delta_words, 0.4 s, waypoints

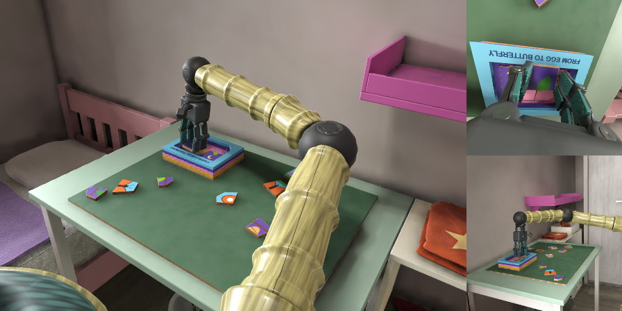R -116 533 1046, -9 99 6, -69 -10 71, 50. Camera 619, 1 49 87, 100 -2 0

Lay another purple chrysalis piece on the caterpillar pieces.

R left 17 away 32 tipaway 1 cw 1 close 4
